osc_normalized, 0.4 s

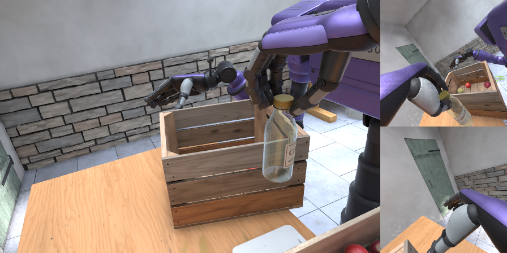R 597 -634 262, 82 27 -51, 38 -92 12, 168, tips 26 -19 216, 37 182 218, 7 183 219, -22 184 213, -49 181 180. L 486 59 491, 5 -35 -94, -27 90 -34, 30, tips 26 -53 217, 37 -110 219, 7 -109 219, -22 -105 213, -48 -108 191. Camera 864 504 727, -29 -85 -45, -92 37 -11

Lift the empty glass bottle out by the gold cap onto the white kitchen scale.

[0.000, 0.000, 0.000, 0.000, 0.000, 0.000, -1.00, 0.000, 0.000, 0.000, 0.000, 0.000, 0.000, 0.000, 0.000, 0.000, 0.000, 0.000, 0.000, 0.000, 0.000, 0.000, -0.019, 0.178, -0.554, 0.000, 0.000, 0.000, 0.81, 0.000, 0.000, 0.000, 0.000, 0.000, 0.000, 0.000, 0.000, 0.000, 0.000, 0.000, 0.000, 0.000, 0.000, 0.000]
